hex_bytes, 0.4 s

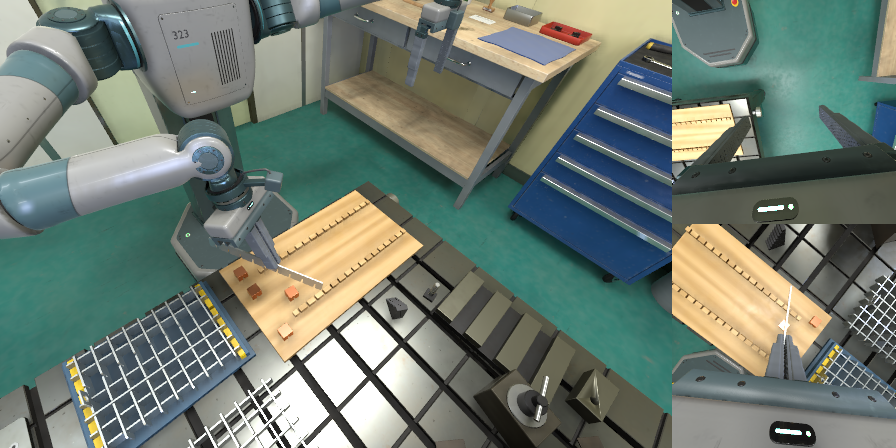R -90 525 326, 30 95 -11, -32 -2 -95, 3. L 277 362 854, 0 100 0, 72 0 69, 128. Base. Camera 662, 6 77 63, 100 -8 0

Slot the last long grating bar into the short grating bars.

5F7A3676194F7E44EAFFF8007FC7FE800800800000800800800
